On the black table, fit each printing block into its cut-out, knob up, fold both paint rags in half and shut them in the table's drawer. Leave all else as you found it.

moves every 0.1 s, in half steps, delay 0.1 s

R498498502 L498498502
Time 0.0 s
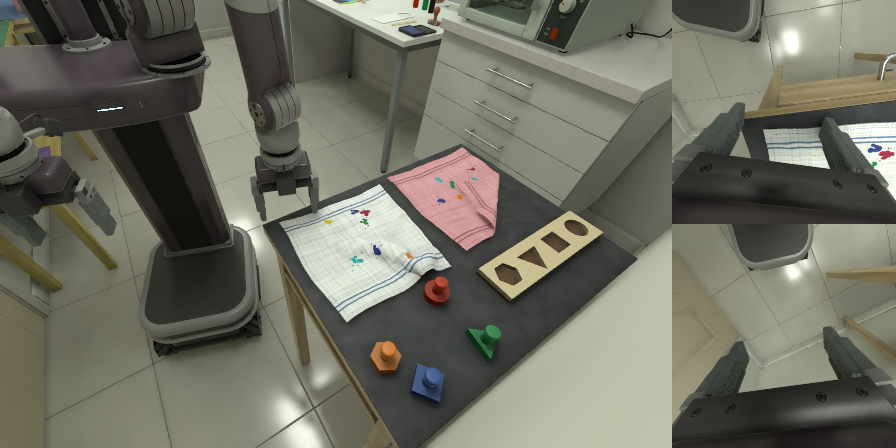C548 R396601332499600501597500523094e371483356 L479620364501600500597500523094e465495377

R488498501500494500500 L498484502
R474498502500484500500 L498462500
R454500504500472500500 L495436492
R436500506500462500500 L494414482
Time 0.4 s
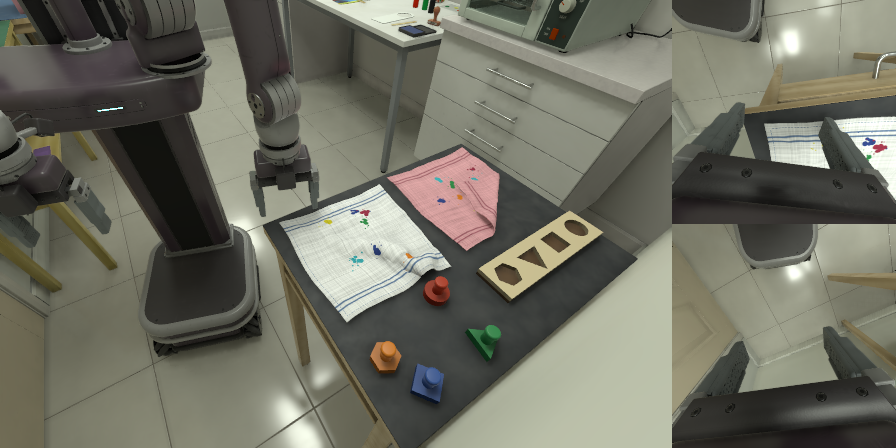C548 R393601333499600501595500531094e370483356 L479615364500600500597500524094e463492378

R426498505500454500500 L492412461500488500500
R422498503498450500500 L488422435500472500500
R422500503498450500500 L484440415500464500500
R422500505500450500500 L485450403500462502500
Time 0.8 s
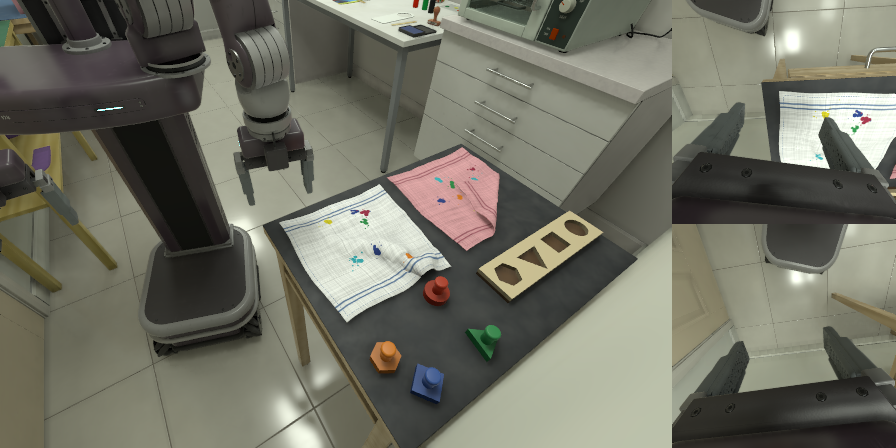C548 R378601333500600500580500560094e363480355 L478598354501600499593499536094e454481381

R422500505500450502500 L483458399500462502500
R420498503498450502500 L483458399500462500500
R422500505498452502500 L483460401500462500500
R426500505500454500500 L483460405500464500500
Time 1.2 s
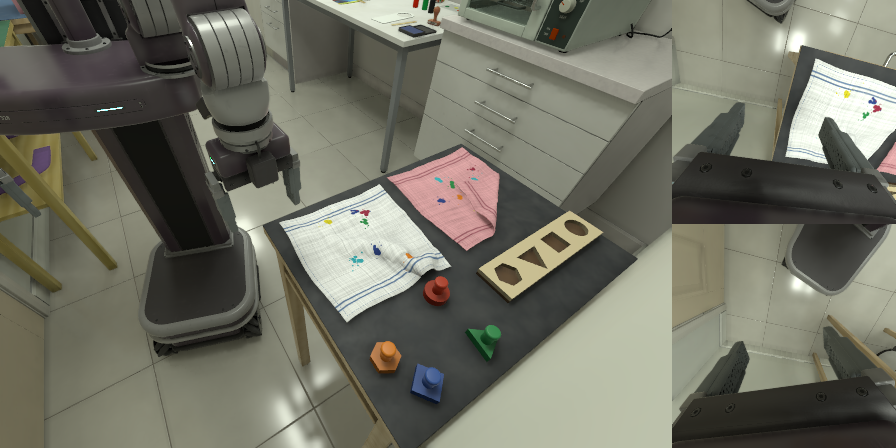C548 R360602334500600500550500587094e351477353 L475588331501600501578499562094e448481372

R438498504500460500500 L485468419498470500500
R452498504500470502500 L488476439498478500500
R472500503498482502500 L493484465498488502500
R488500501 L497492486
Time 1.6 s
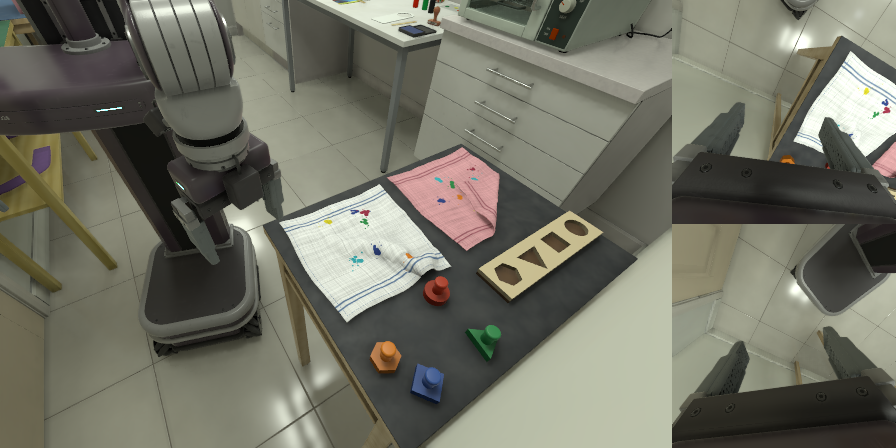C548 R351602335500600500530499595094e346477352 L472583318501600501567499574094e447483367

R496498502 L498498498498498500500
hold
hold
hold
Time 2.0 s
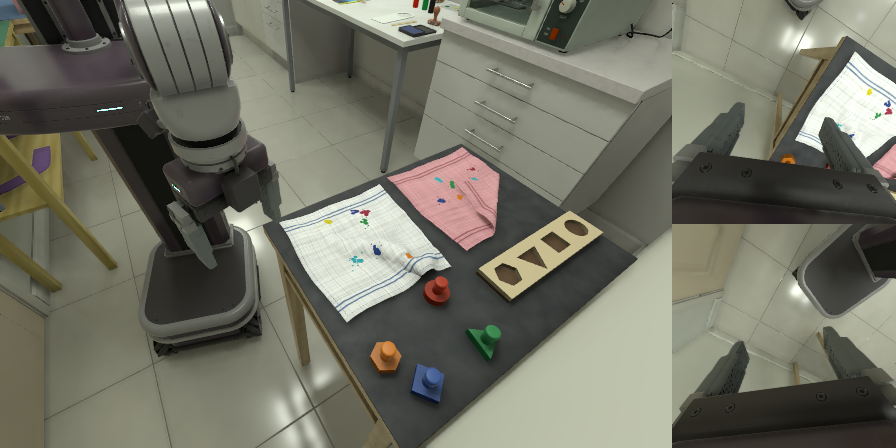C548 R350602335500600500529500596094e345476352 L472583317500600500566500575094e447483366

hold
L500498502
hold
L498496502
L498496502
hold
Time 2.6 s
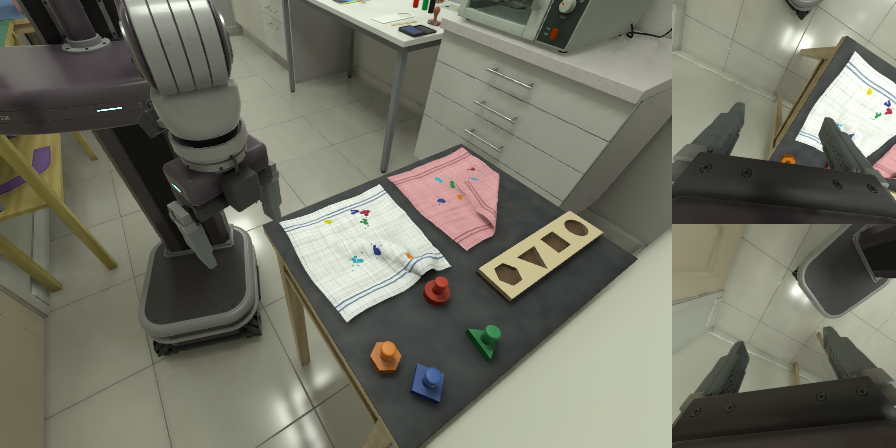C548 R350602335500600500529500596094e345477352 L472583317500600500566500575094e447483366

hold
B500501500
B500506497
B500515493
R502498502 B500527488
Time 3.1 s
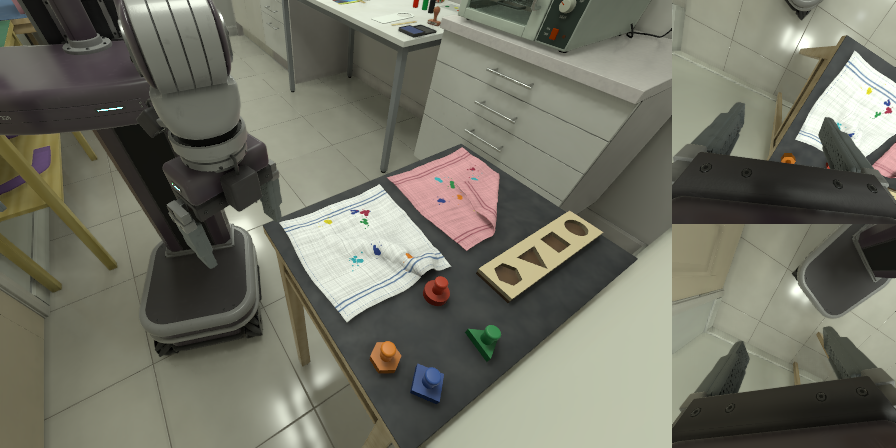C548 R351602335500600500529500596094e346477352 L473582317500600500567500575094e448483366

B500537484
B500547480
B500554476
B501561473
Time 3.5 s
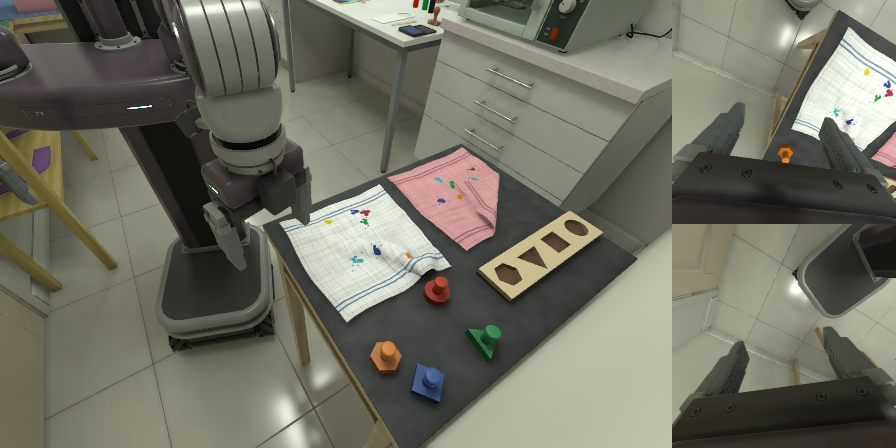C548 R363602340500600500534500594094e357477356 L484582316500600500570500571094e459483366

B501565471
B501569470
L502500502 B501570469
B501571469
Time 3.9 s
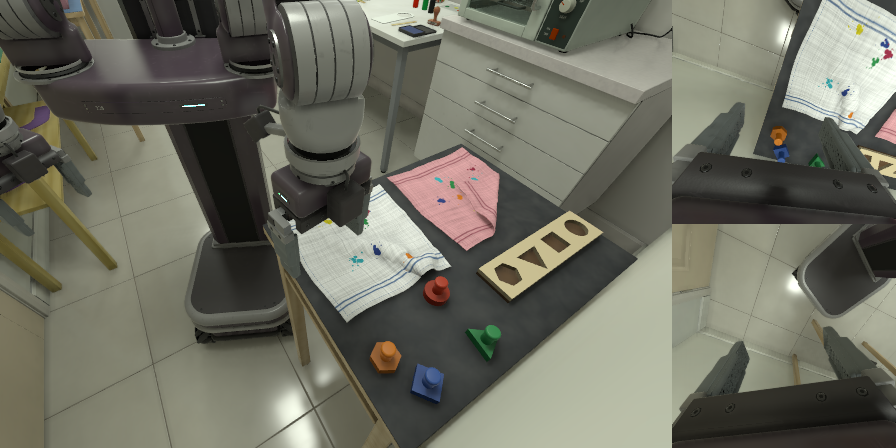C548 R384602347500600500542500591094e378477363 L502583312500600500576500565094e481483365

B501568470
B501564472
B500559474
B500552477
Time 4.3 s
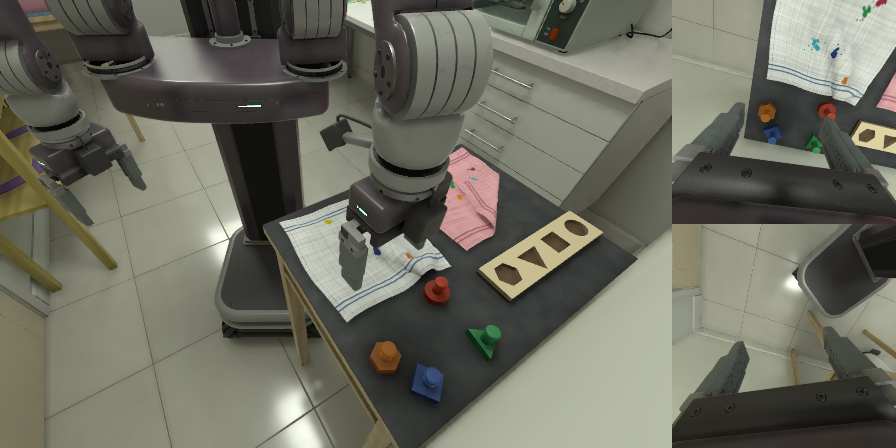C548 R406602352500600500549500587094e401477369 L521583307500600500581500558094e504483361

B500544480
B500534485
B500524490
B500513494
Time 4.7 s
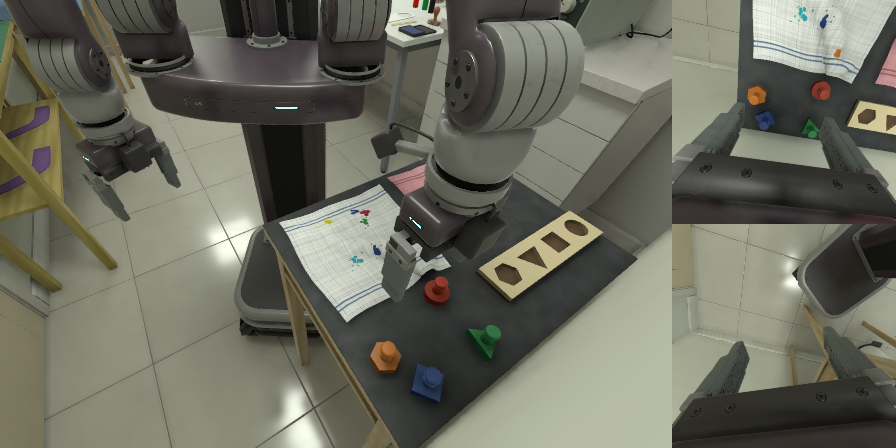C548 R419602354500600500554500584094e417477372 L532583304500600500584500554094e519483358

hold
hold
hold
hold
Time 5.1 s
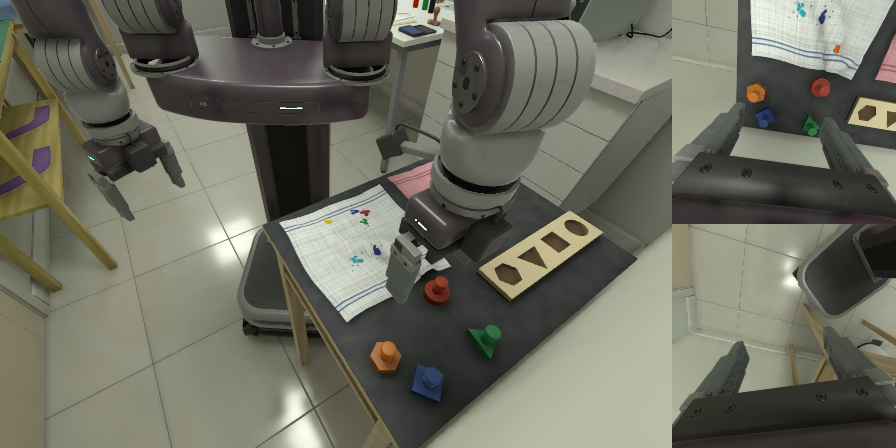C548 R420602354500600500555500584094e420477372 L532582303500600500585500553094e521483357

hold
hold
hold
hold
L509514511500500500461
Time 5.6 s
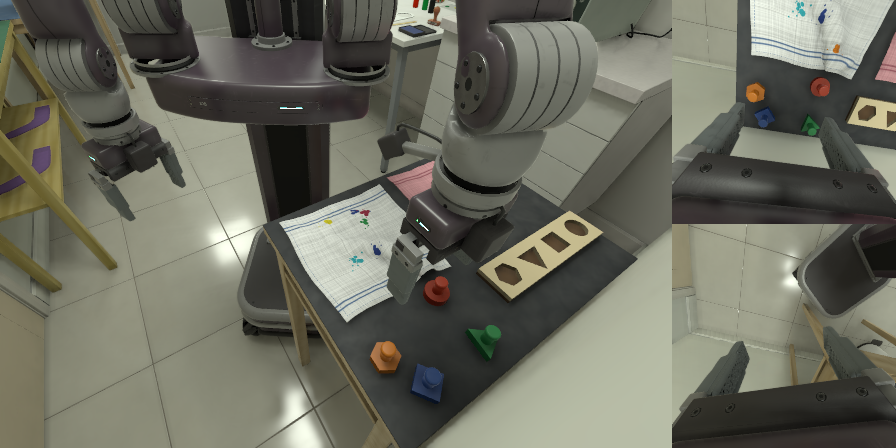C548 R420602354500600500555500584094e420477372 L532583303500600500585500553094e522483357

L522532524
L535550537
L544560542
L546568546
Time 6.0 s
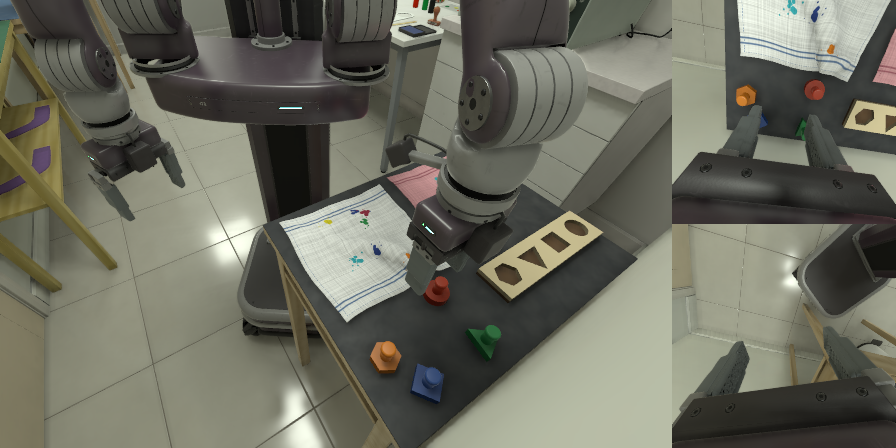C548 R420602354500600500555500584094e420477372 L536589307500600500585500553055e524484357

L544566544
L535552537
L524534526
L511516515
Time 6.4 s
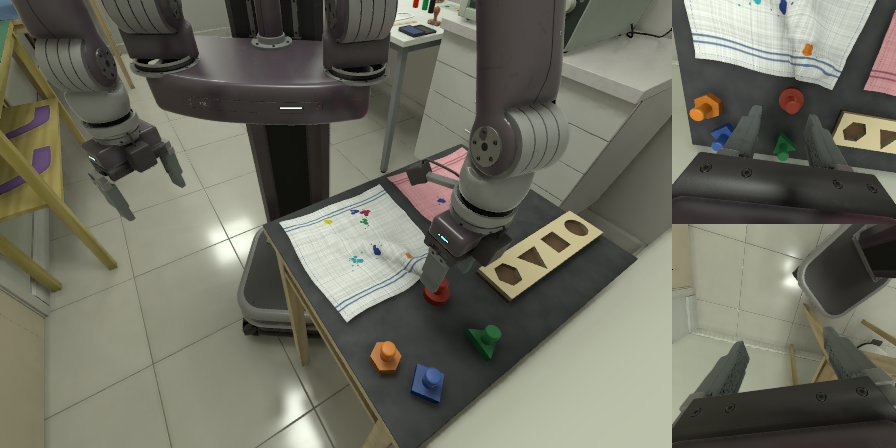C548 R420602354500600500555500584094e420477372 L545602316499600500585500553055e531490356

hold
hold
hold
hold
L500522500
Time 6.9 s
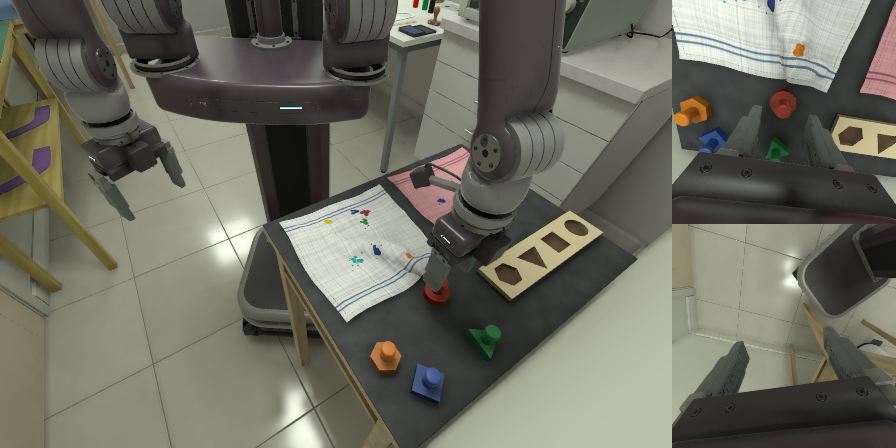C548 R420602354500600500555500584094e420477372 L547605317500600500585500553055e532491355

L500544498
L500552498
L500544500
L498526502
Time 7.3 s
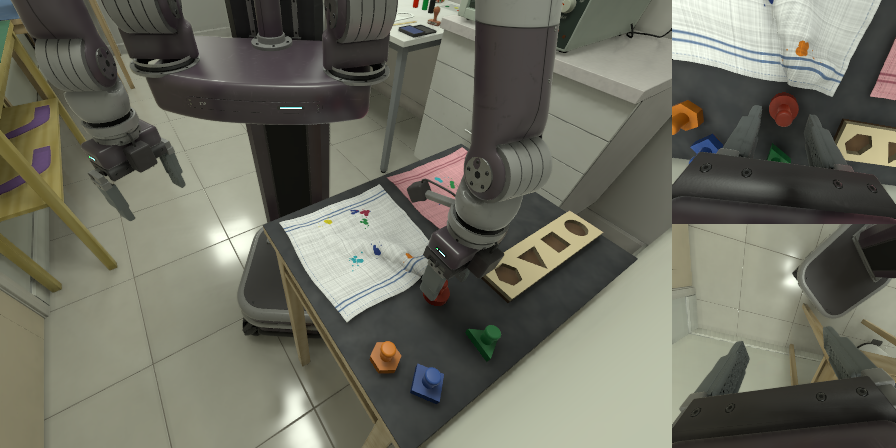C548 R420602354500600500555500584094e420477372 L547613317500600500585500553055e534498351

L498508502
hold
hold
L500498502500500500460
